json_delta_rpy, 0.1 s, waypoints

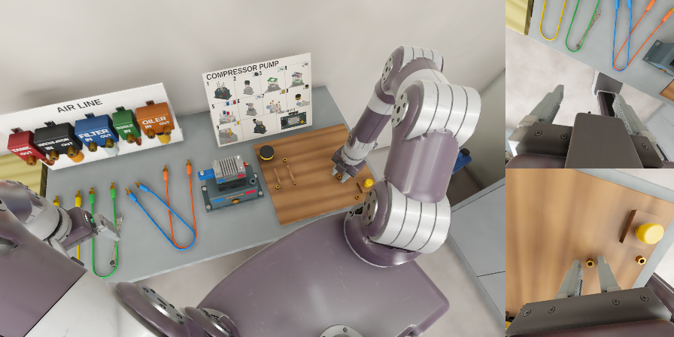R 284 -409 32, -1 1 -100, -98 -18 1, 30. L 352 315 322, 0 0 -100, 0 -100 0, 94. Base. Camera 63 97 906, 41 -25 -88, -52 -85 0

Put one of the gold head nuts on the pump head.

{"right": {"position": {"x": -0.2, "y": -0.6, "z": -8.0}, "rotation": {"roll": -0.5, "pitch": -0.1, "yaw": 0.4}}, "left": {"position": {"x": -0.3, "y": 0.5, "z": -0.1}, "rotation": {"roll": 0.0, "pitch": -0.1, "yaw": 0.0}}, "base": {"forward": -0.2, "left": 0.0, "turn_left": 0.0}}
